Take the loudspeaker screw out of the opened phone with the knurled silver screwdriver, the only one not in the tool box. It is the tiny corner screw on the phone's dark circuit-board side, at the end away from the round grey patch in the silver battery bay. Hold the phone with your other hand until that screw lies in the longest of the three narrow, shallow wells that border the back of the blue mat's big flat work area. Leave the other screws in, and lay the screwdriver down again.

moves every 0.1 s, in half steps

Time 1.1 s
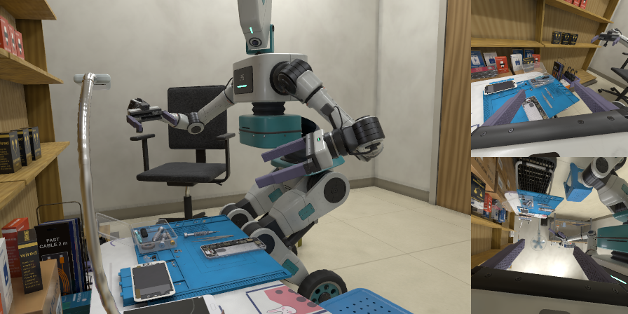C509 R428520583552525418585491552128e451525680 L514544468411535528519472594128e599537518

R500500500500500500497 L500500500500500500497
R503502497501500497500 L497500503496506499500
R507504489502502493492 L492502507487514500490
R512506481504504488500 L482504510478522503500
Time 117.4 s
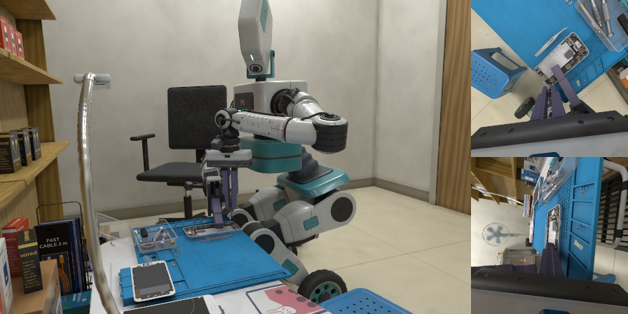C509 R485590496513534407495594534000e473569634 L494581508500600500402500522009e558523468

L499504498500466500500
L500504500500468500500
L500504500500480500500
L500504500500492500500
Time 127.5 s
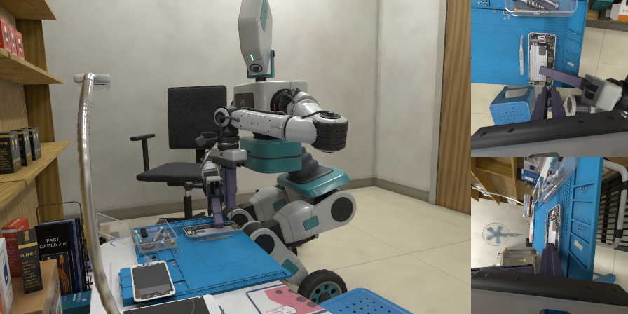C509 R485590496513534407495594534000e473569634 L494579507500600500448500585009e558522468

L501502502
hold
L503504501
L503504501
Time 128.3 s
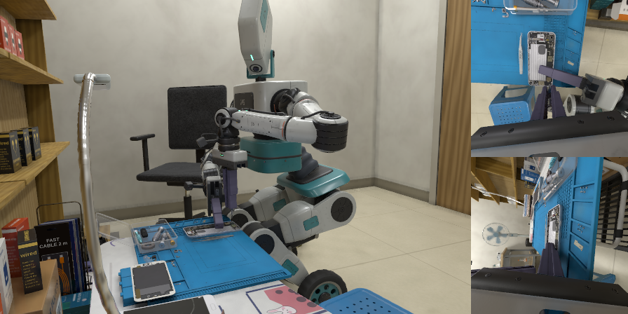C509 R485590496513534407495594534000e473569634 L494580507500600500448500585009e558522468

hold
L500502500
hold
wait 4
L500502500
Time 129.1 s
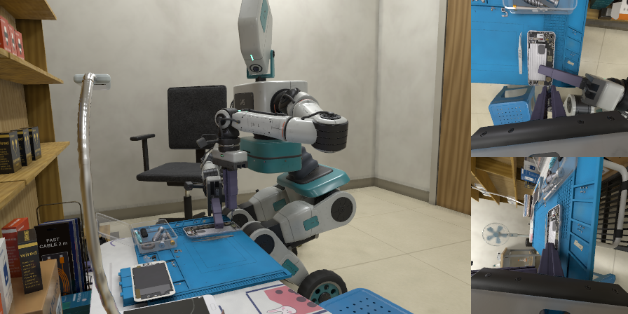C509 R485590496513534407495594534000e473569634 L494580508500600500448500585009e558522468

hold
hold
hold
L500502500
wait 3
L500504500
hold
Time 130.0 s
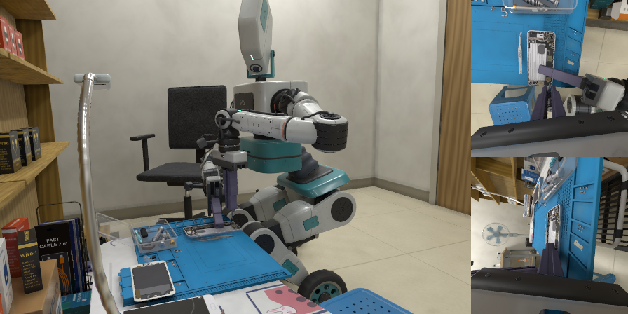C509 R485590496513534407495594534000e473569634 L494581508500600500448500585009e558522468

hold
hold
L500506500500486500500
L500506500500472500500
L500506500500466500500
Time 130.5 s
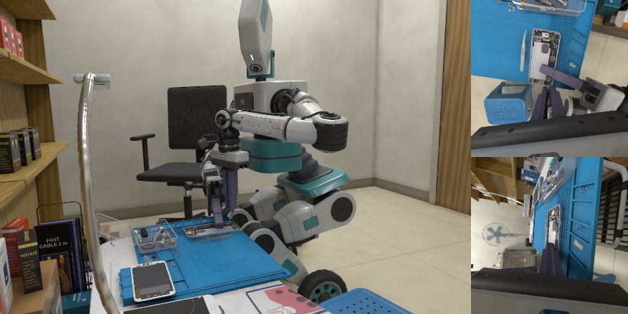C509 R485590496513534407495594534000e473569634 L494581508500600500437500578009e558522468

L500506500500466500500
L500506500500466500500
L500506500500466500500
L500506500500466500500e500498500
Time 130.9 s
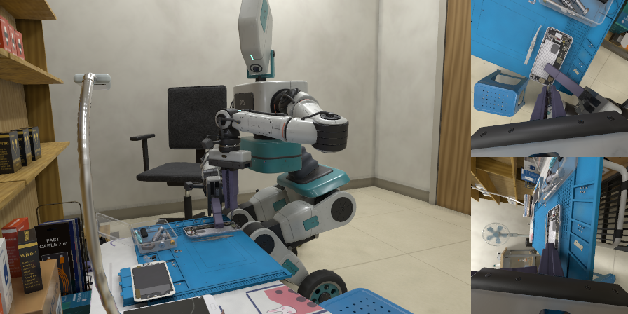C509 R485590496513534407495594534000e473569634 L494581508500600500419500559009e558522468

L500506500500466500500
L499506498500466500500
L499506498500466500500
L500506500500464500500
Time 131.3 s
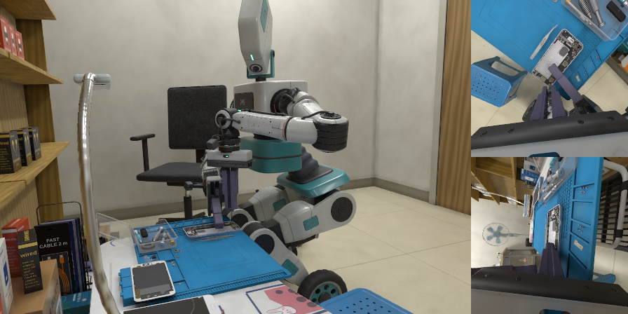C509 R485590496513534407495594534000e473569634 L494581508500600500407500537009e558522468

L500506500500464500500
L500506500500466500500
L499506498499466498500
L499506498499466498500
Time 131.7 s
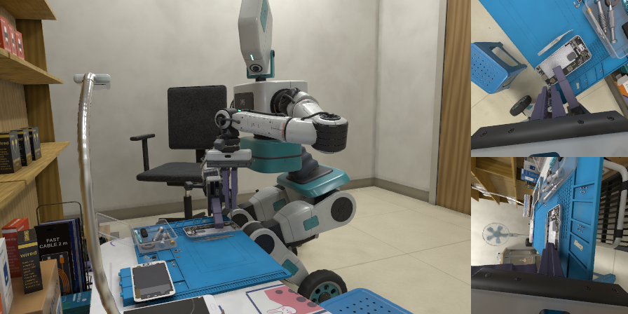C509 R485590496513534407495594534000e473569634 L494581508500600500401500512009e558523468

L500506500500468500500
L500506500500480500500
hold
hold
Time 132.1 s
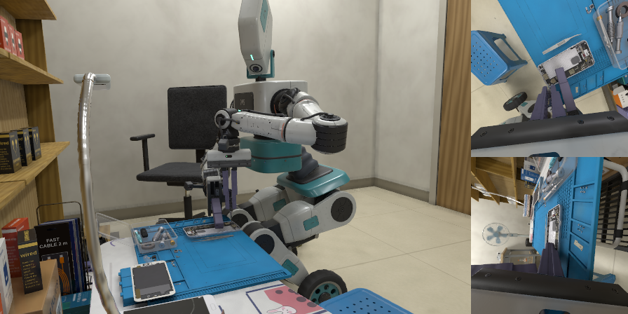C509 R485590496513534407495594534000e473569634 L494581508500600500400500500009e558523468

L500506500500476500500
L499506498500452500500
L499506498500444500500
L499506498500442500500
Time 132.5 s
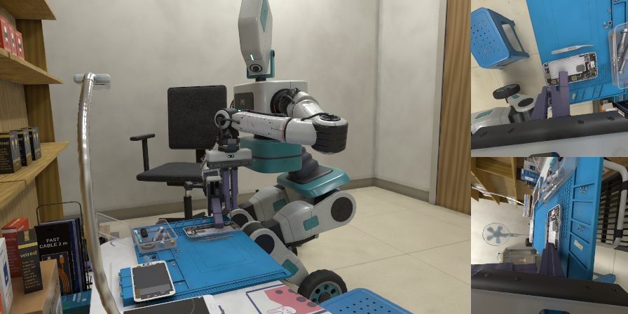C509 R485590496513534407495594534000e473569634 L494581508500600501405500468009e558523468

L500506500500442500500
L500506500500442500500
L500506500500442500500
L499506498500444500500
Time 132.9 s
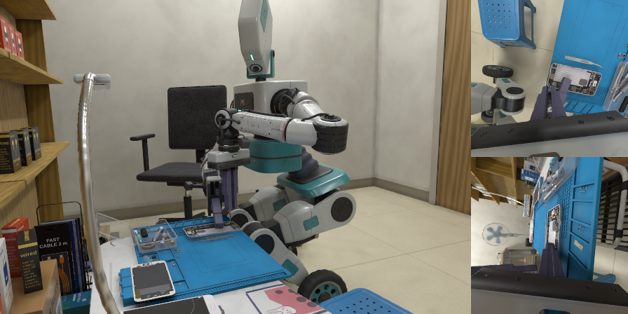C509 R485590496513534407495594534000e473569634 L494581508500600501427500431009e558523468

L500506500499444498500
L500506500499442498500
L500506500500442500500
L499506498500442500500
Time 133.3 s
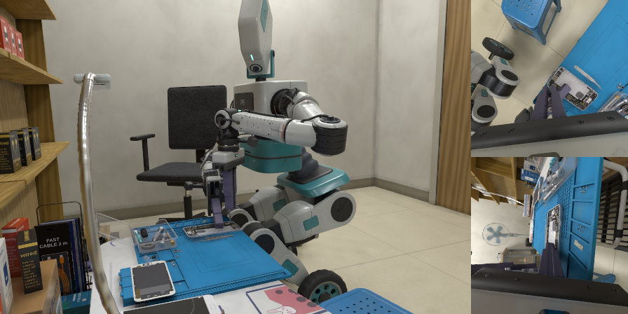C509 R485590496513534407495594534000e473569634 L494581508500600500462500407009e558524469

L499506498500442500500
L500506500500442500500
L500506500500444500500
L500506500500444500500e501492497
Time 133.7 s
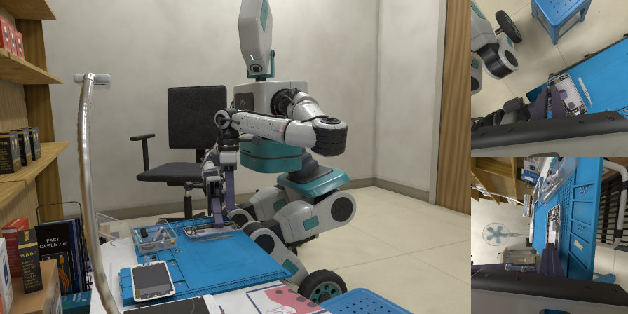C509 R485590496513534407495594534000e473569634 L494581507500600500503500400009e558525469

L500506500500442500500
L500506500500446500500
L500506500500466500500
hold
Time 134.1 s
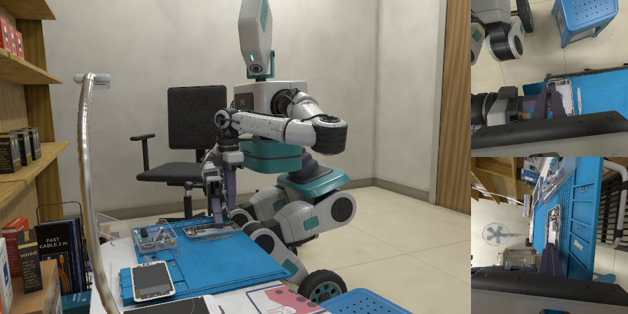C509 R485590496513534407495594534000e473569634 L494581507500600500534500406009e557524468

hold
L500506500500476500500
L499506498500452500500
L499506498502442499500
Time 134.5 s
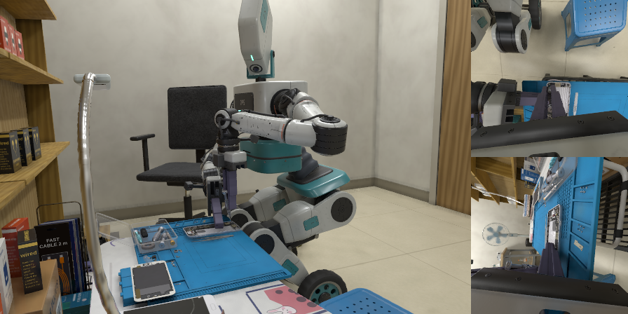C509 R485590496513534407495594534000e473569634 L494581507500600500554500416009e557524468

L500506500500442500500
L500506500500442500500
L500506500500442500500
L500506500500442500500
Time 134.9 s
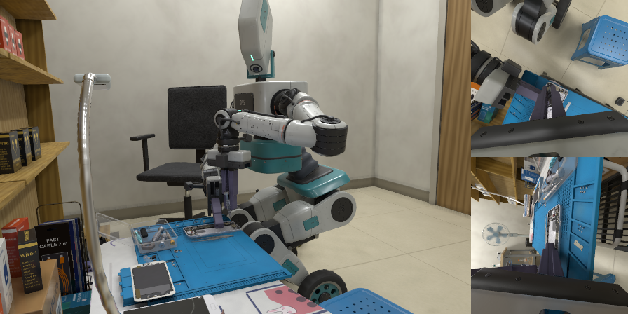C509 R485590496513534407495594534000e473569634 L494581507500600500584500446009e558525469

L500506500500442500500
L500506500500442500500
L500506500500442500500
L500506500500442500500
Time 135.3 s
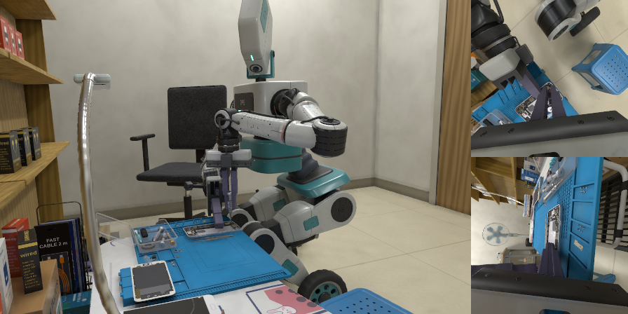C509 R485590496513534407495594534000e473569634 L494581507500600500599500487009e557525469

L500506500500442500500
L500506500500442500500
L500506500500442500500
L500506500500442500500
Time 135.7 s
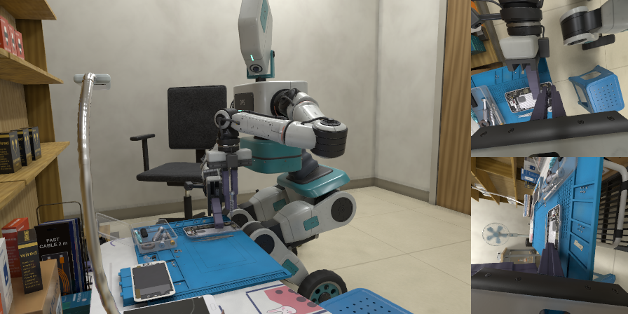C509 R485590496513534407495594534000e473569634 L494581507500600500596500529009e557526469

L500506500500442500500
L500506500500442500500
L500506500500446500500
L500506500500466500500
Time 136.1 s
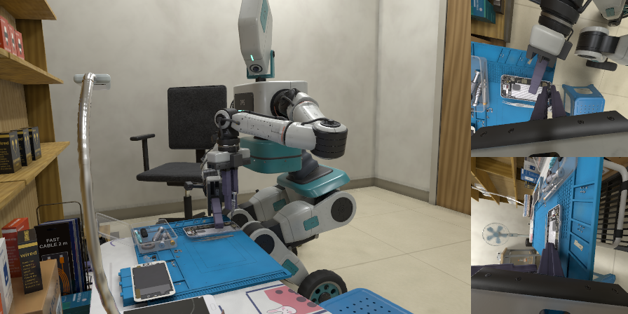C509 R485590496513534407495594534000e473569634 L494581507500600500577500564009e558527469

hold
hold
hold
L500504500
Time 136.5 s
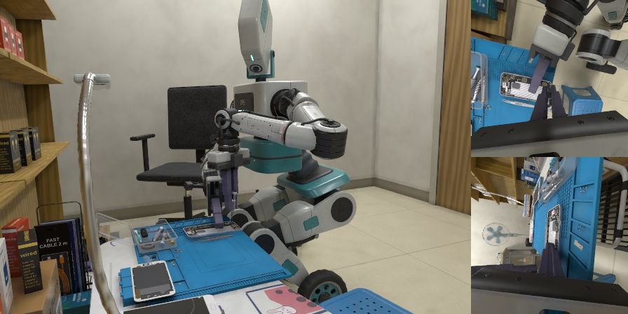C509 R485590496513534407495594534000e473569634 L494581507500600500576500565009e558527469

hold
L500502500
hold
L500500500
hold
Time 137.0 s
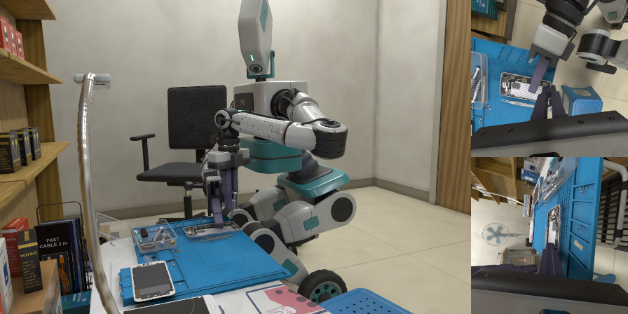C509 R485590496513534407495594534000e473569634 L494581507500600500576500565009e558527469

L500498500
hold
hold
L500498500
hold
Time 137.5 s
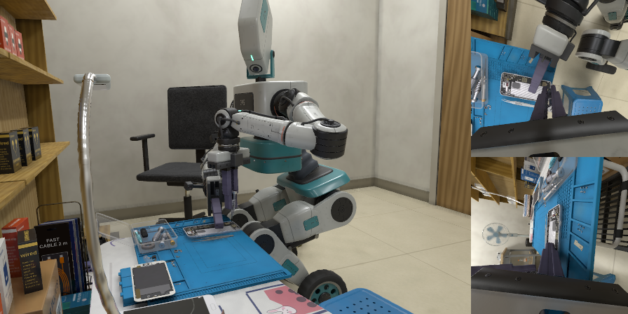C509 R485590496513534407495594534000e473569634 L494580507500600500576500566009e557527469

L500498500
L500498500
L499498498
hold
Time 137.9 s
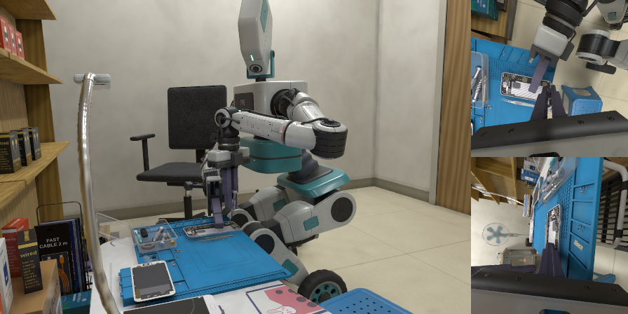C509 R485590496513534407495594534000e473569634 L494580507500600500576500565009e557526469

L500500500
hold
L500500500
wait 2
L499498498500544500500
L497496499500590500500
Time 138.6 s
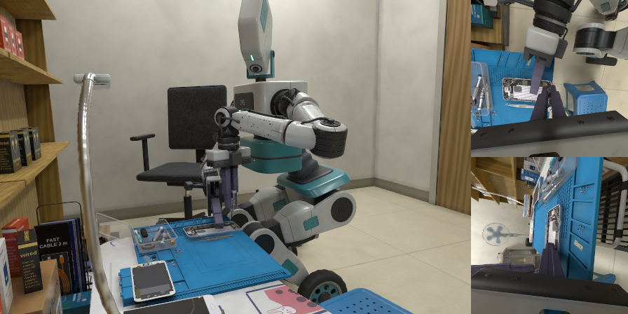C509 R485590496513534407495594534000e473569634 L494579507500600500589500547009e557526469

L497498499500606500500
L497500499500606500500
L497500497501608502500
L499500498500608500500
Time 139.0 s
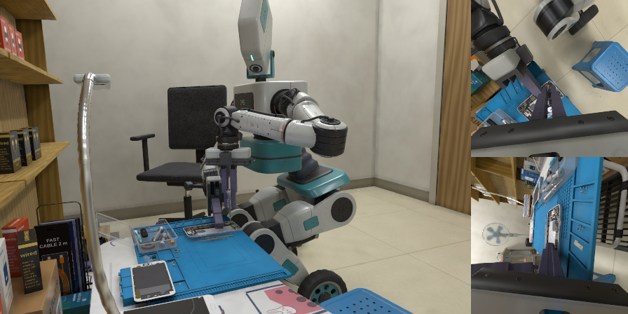C509 R485590496513534407495594534000e473569634 L494579507500600500595500468009e557525469

L499500498500608500500
L497500499500608500500
L497500499500608500500
L500500500500608500500
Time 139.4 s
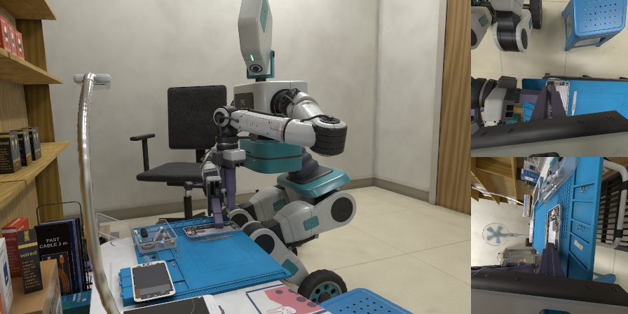C509 R485590496513534407495594534000e473569634 L493579506500600500542500409009e557525468

L500500500500608500500
L500500500500608500500
L500500500500606500500
L501500502500606500500
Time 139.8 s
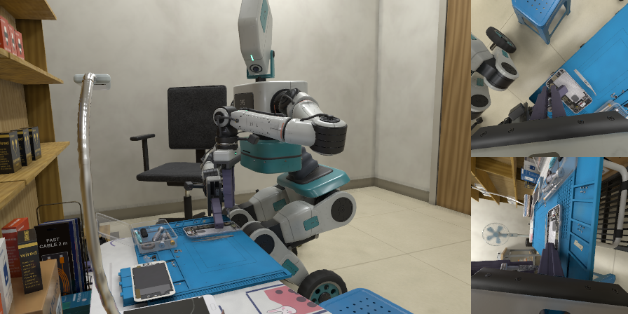C509 R485590496513534407495594534000e473569634 L493579507500600500463500407009e557524468

L501500502500608500500
L500500500500608500500
L502500499501608502500
L502500499501608502500
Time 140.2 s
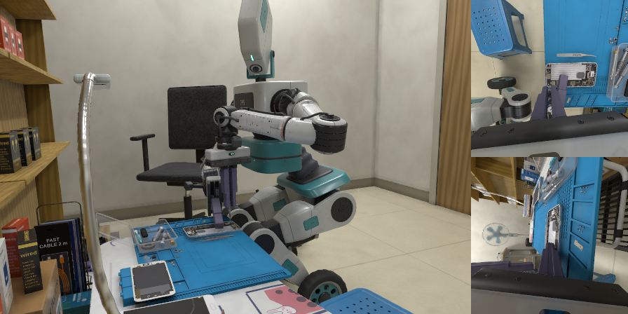C509 R485590496513534407495594534000e473569634 L494579507500600500407500463009e557523468

L500500500500608500500
L498500501500608500500
L500500500500608500500
L500500500501608502500
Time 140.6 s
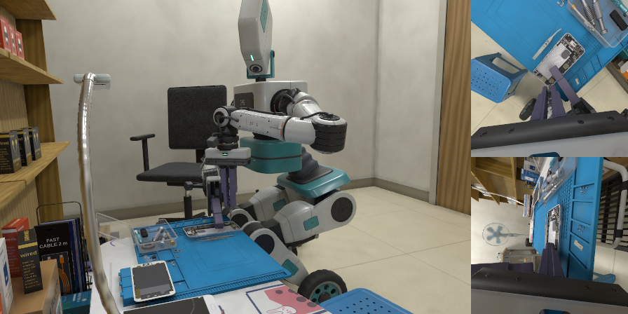C509 R485590496513534407495594534000e473569634 L494579507500600500410500543009e557523468

L500500500501608502500
L500500500500600500500
L499500498500562500500
L499500498500522500500
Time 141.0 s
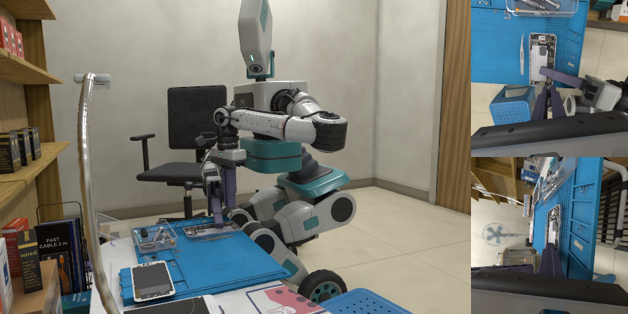C509 R485590496513534407495594534000e473569634 L494579507500600500448500585009e557522468

L503502501
hold
L501504502
L501504502
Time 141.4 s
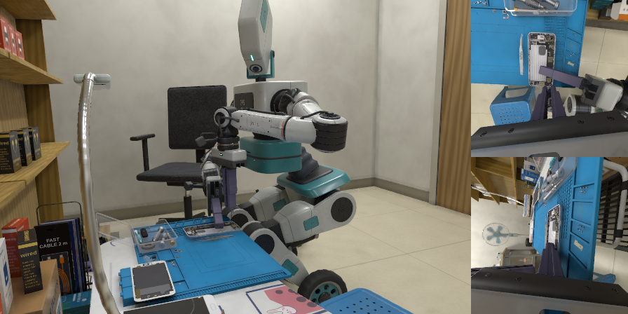C509 R485590496513534407495594534000e473569634 L494580507500600500448500585009e557522468

L501504504
hold
L503502501
L503502501
